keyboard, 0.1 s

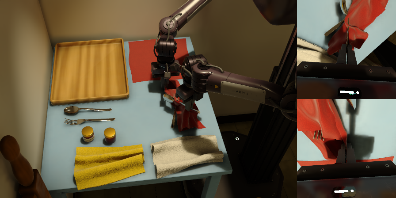R 68 1025 973, 0 100 0, -99 0 -12, 2. L 152 958 801, 0 100 0, 78 0 63, 2. Base. Camera 1039, 0 75 66, 100 0 0

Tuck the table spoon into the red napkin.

R> r1 z28
